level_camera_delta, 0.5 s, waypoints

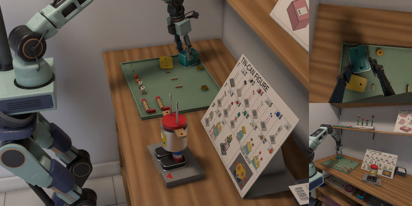R 102 949 1880, 18 98 12, 56 0 -83, 55. Base. Camera 1012, -2 54 84, 100 4 0

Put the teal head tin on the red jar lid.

R485452451501495496490 B500500500
